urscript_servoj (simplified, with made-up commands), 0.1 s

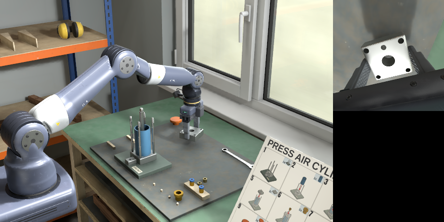R joints -3 71 36 0 73 69, 706 40 63, 0 0 -100, 91 42 0, 71. Torso joints 471. Base. Camera -233 -1166 826, 52 76 -40, 82 -57 -2
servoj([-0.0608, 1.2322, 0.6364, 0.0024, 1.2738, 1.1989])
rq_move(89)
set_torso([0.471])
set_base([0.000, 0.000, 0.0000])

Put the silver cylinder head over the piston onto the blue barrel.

servoj([-0.0591, 1.1556, 0.6260, 0.0060, 1.3603, 1.1392])
rq_move(112)
set_base([0.000, 0.000, 0.0003])
